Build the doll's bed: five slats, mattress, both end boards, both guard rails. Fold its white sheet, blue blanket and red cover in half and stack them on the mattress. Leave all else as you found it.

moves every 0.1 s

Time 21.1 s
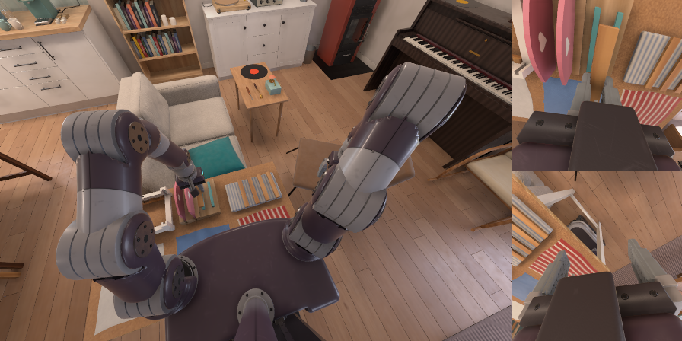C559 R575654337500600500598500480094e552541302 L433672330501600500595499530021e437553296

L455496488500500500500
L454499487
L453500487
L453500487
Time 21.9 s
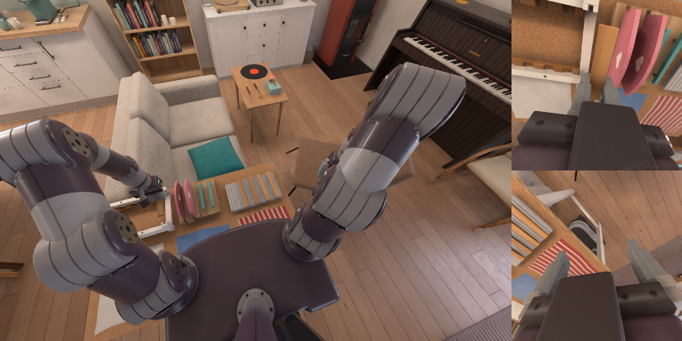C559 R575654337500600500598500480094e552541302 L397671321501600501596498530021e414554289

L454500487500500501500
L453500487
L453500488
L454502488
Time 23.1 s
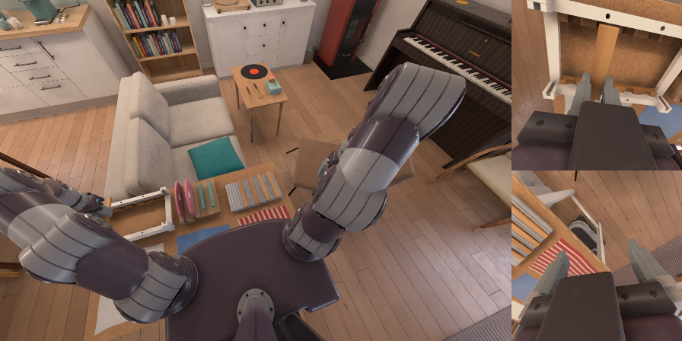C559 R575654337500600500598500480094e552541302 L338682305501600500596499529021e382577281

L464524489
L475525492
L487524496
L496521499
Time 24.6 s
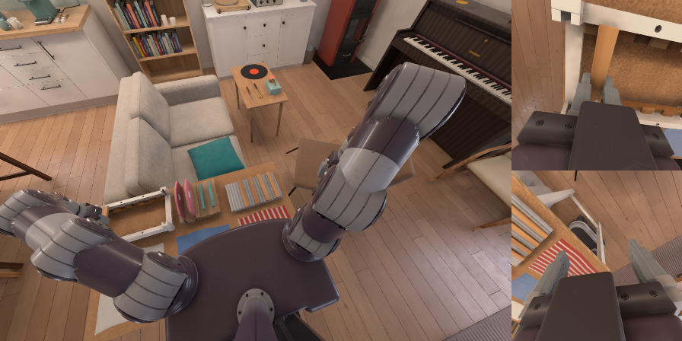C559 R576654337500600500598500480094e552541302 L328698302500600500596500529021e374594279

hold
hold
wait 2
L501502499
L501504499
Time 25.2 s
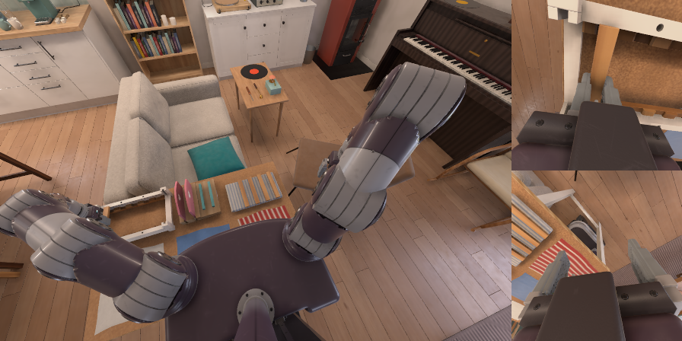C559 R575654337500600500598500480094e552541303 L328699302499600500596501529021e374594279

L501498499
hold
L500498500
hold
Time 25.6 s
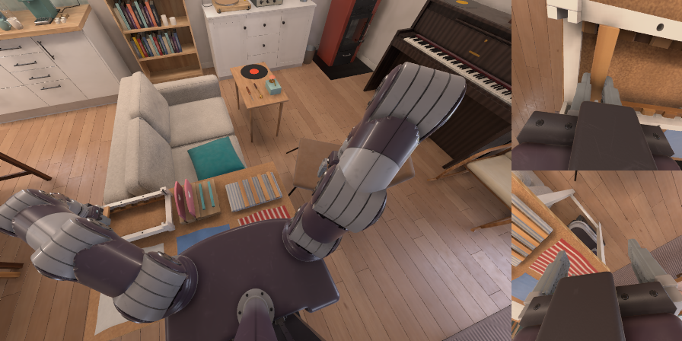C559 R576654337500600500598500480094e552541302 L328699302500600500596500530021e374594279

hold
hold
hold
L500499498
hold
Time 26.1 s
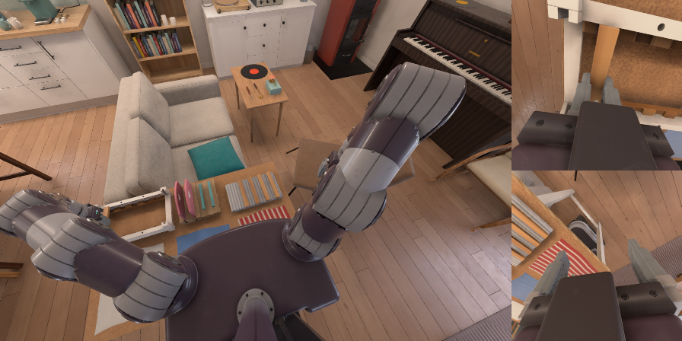C559 R576654337500600500598500480094e552541302 L328699301500600500596500530021e374594279

L501501498
L501503499
L501503499
L501503499
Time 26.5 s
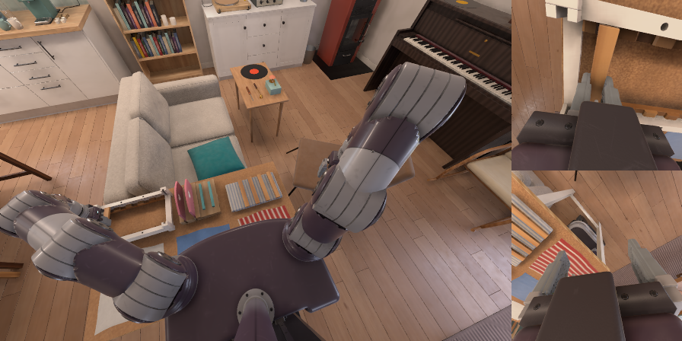C559 R576654337500600500598500480094e552541302 L328700301500600500596500530021e374595279

L501503499
L500503500
L500503500
L501503499
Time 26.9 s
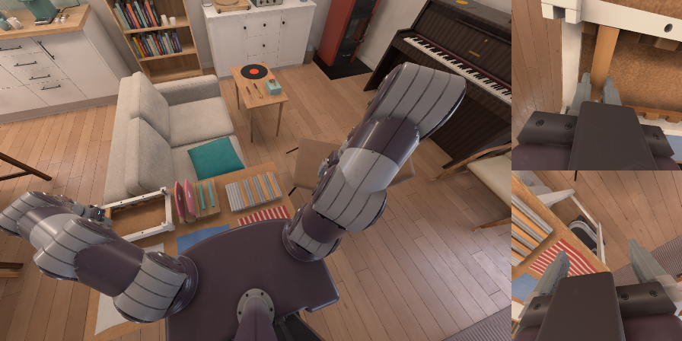C559 R576654337500600500598500480094e552541302 L328702301500600500596500530021e374597279

L501503499
L501503499
L500503499
L500503499
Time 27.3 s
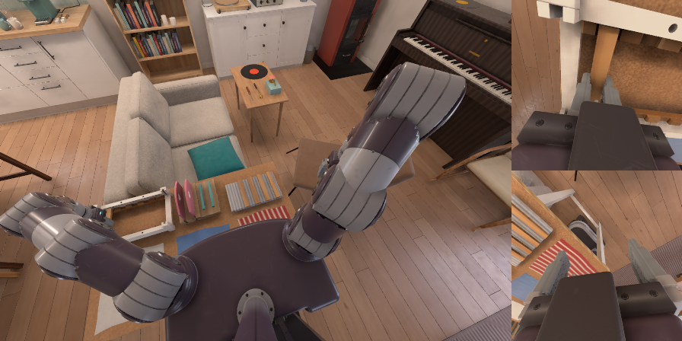C559 R575654337500600500598500480094e552541302 L328704301500600499595500530021e373599280

L501498499
L501498500
hold
hold
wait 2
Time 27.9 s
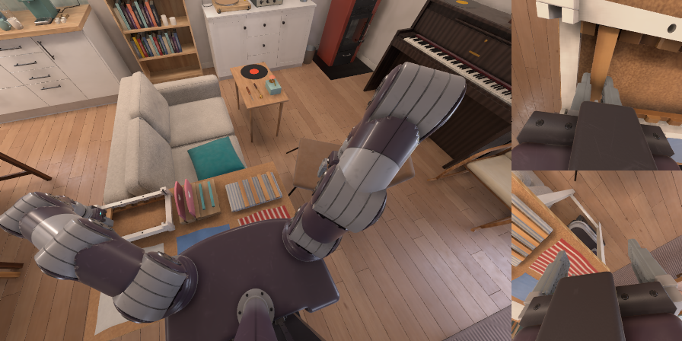C559 R576654337500600500598500480094e552541302 L328703301500600500596500530021e374598280

L500499499
L500500499
L500501499
L500502499
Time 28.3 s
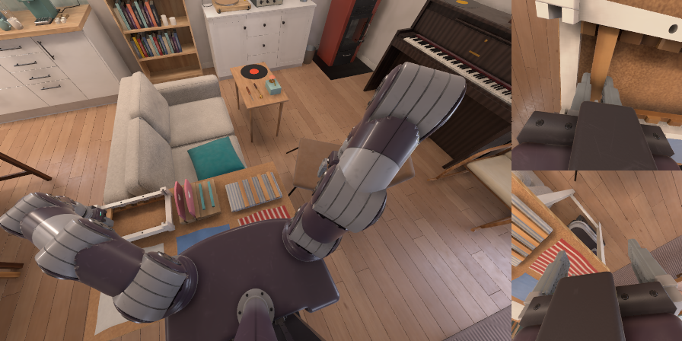C559 R575654337500600500598500480094e552541302 L328704301500600500595500530021e373599280

L500502499
L500502499
L500502499
L500502499
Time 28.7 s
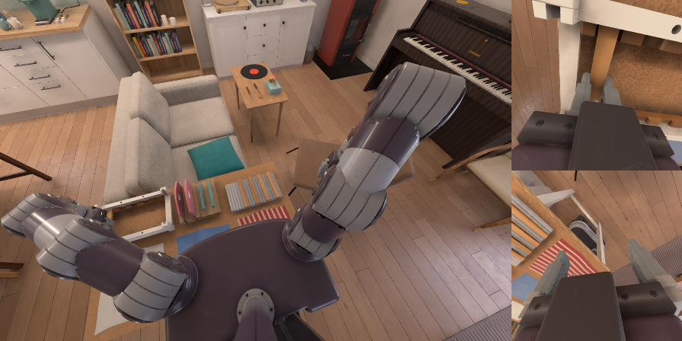C559 R575654337500600500598500480094e552541302 L327705301500600499595500530021e373600280

L500503499
L500504499
L500499499500500500500
L500499499501500500500
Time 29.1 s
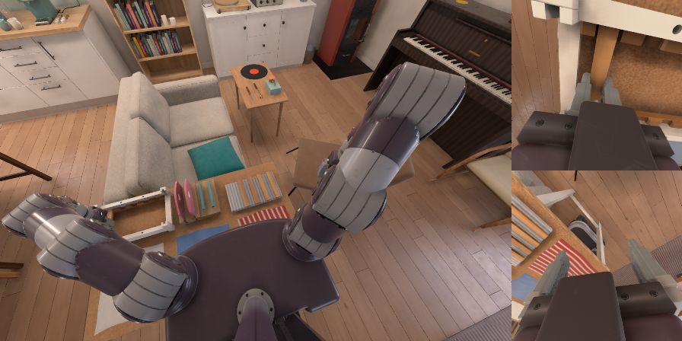C559 R575654337500600500598500480094e552541303 L328705301500600499595500530021e373600280

hold
hold
hold
hold
L500500499500500500513
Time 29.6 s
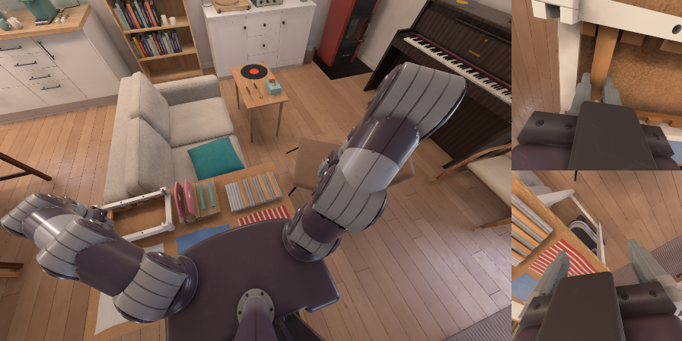C559 R575654337500600500598500480094e552541302 L328705301500600499595500530023e373600280

L500500499501500500500
hold
L501498500
hold
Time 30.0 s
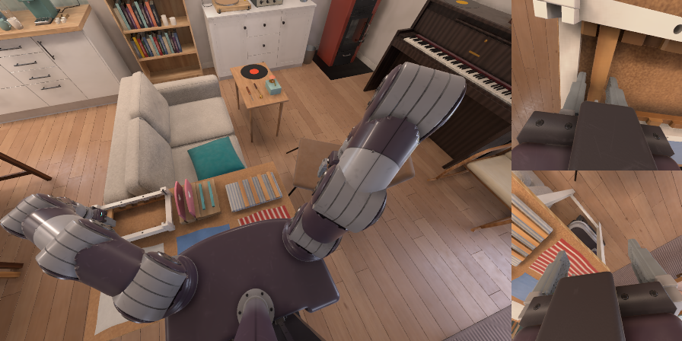C559 R576654337500600500598500480094e552541302 L328705301500600500595500530034e373600279

hold
hold
L501491499
L501481499500500500503
L504472500
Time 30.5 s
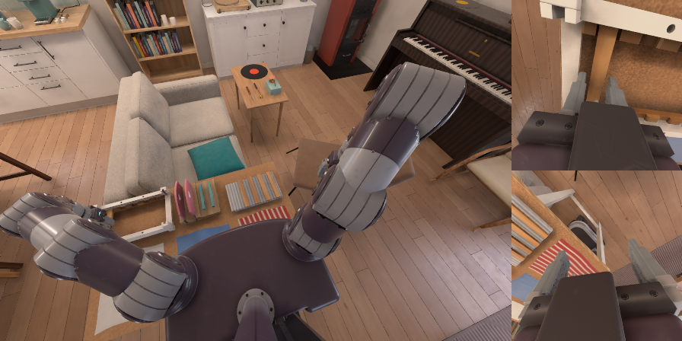C559 R576654337500600500598500480094e553541302 L328702301500600500595500530037e374597279

L509467502
L516465504
L521467504
L520474504
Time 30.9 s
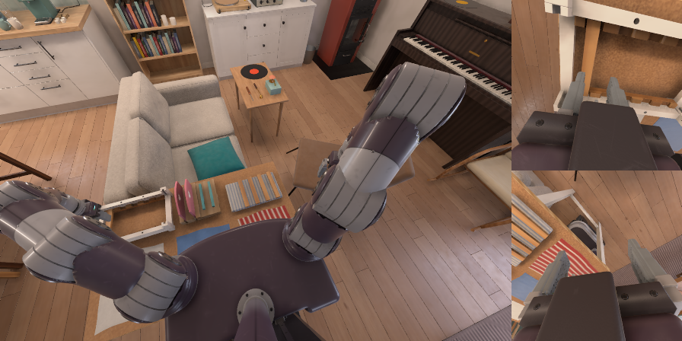C559 R576654337500600500598500480094e552541302 L333688303499600500595500530037e378583279

L516482503
L509490501
hold
hold
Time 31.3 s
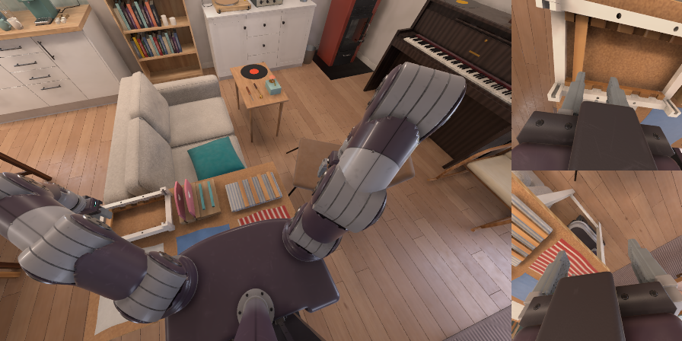C559 R575654337500600500598500480094e552541302 L337683304500600500595500530037e381577280

hold
L511496502
L522492505
L534487509
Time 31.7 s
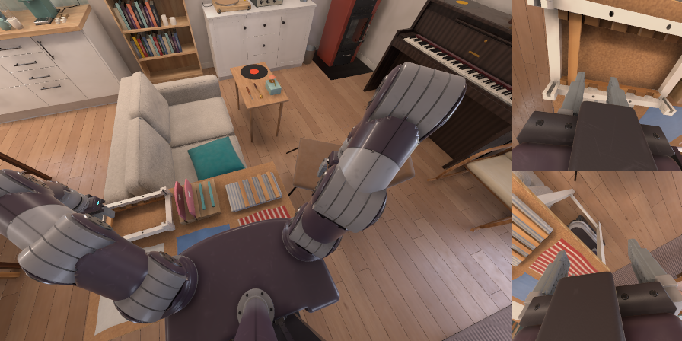C559 R576654337500600500598500480094e553541302 L342682305500600500595500530037e384575281

L543485511
L548484513
L549484513
L548485512
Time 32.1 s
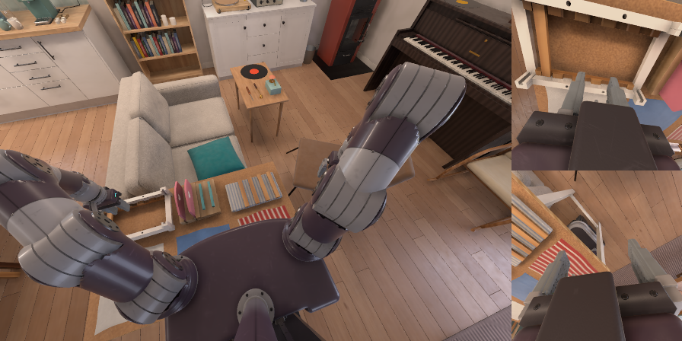C559 R575654337500600500598500480094e552541302 L360676311499600500595501530037e395564284

L548487512
L549490512
L549493513
L550496512499500499500
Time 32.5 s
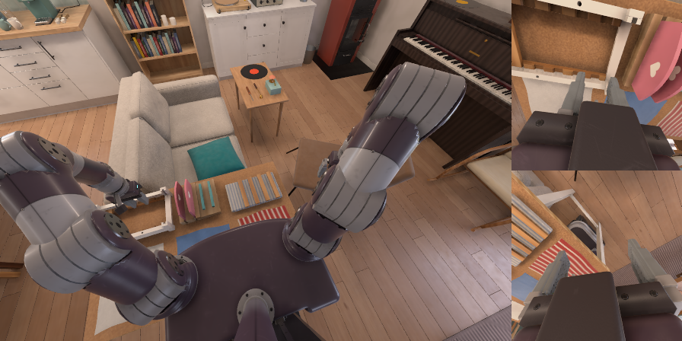C559 R575654337500600500598500480094e552541302 L378672316499600500595500530037e407557287

L550498512
L550500512
L550500512
L550499512
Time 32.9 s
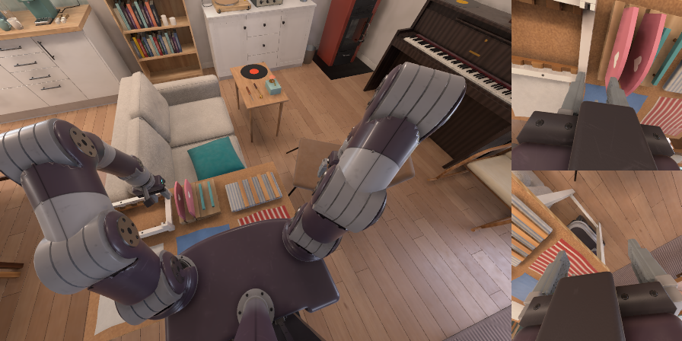C559 R575654337500600500598500480094e552541302 L402671322499600499595501530037e419554291

L550499512
L550500512
L550500512
L549500512500500500500
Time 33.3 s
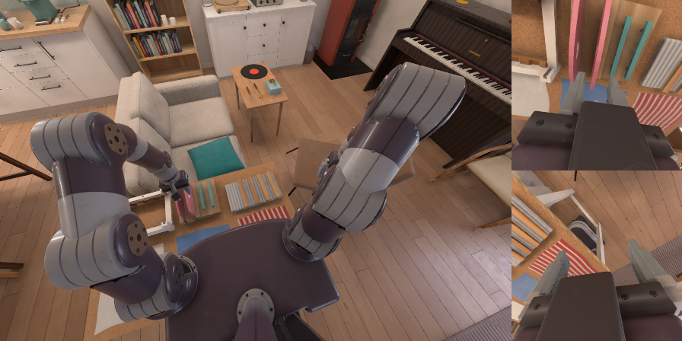C559 R575654337500600500598500480094e552541302 L423671327500600500595501530037e431553294

L549501512
L549503512
L548506512
L548510511
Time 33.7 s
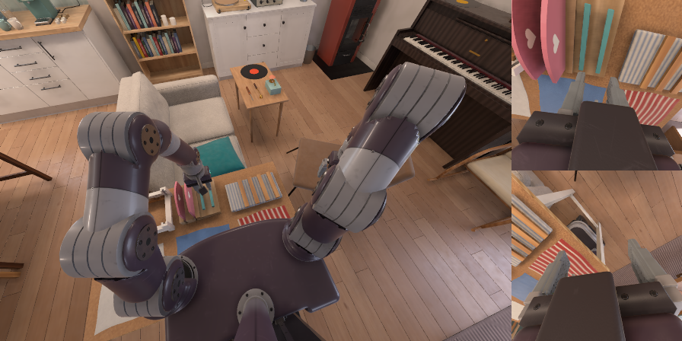C559 R575654337500600500598500480094e552541302 L444673333499600499595502530037e444556298

L548513512
L547515512
L547516511
L548519511
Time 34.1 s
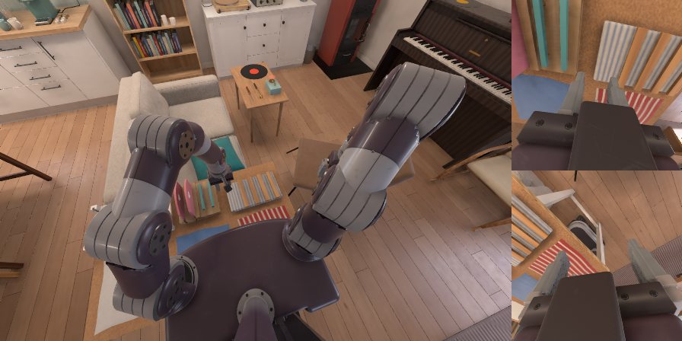C559 R575654337500600500598500480094e552541302 L464679338499600499595501530037e456562303

L548521511
L538524509
L526526506
L513527503
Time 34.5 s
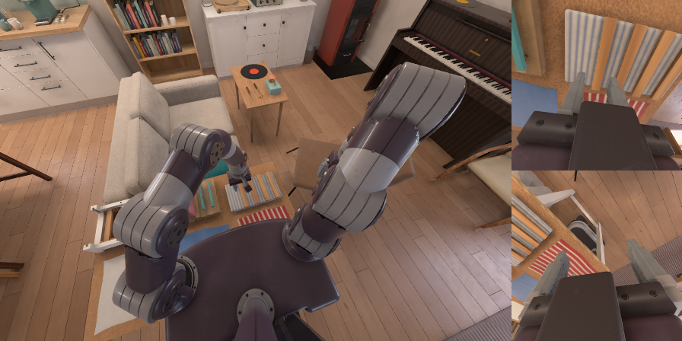C559 R575654336500600500598500480094e551541302 L480690342499600499595501530037e467573308

L504524501
L500515499
hold
hold
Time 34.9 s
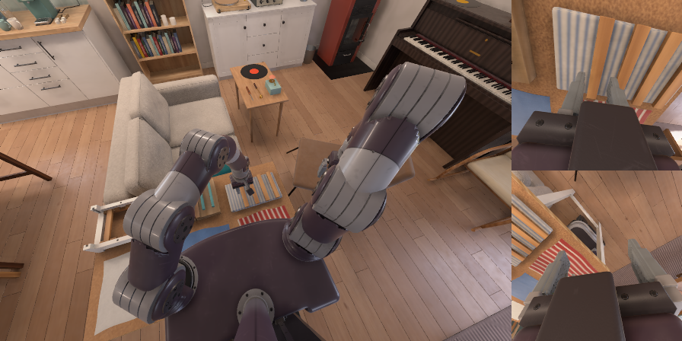C559 R575654336500600500598500480094e552541302 L482697342500600499595500530037e468579310

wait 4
L499499499
hold
hold
L499502500
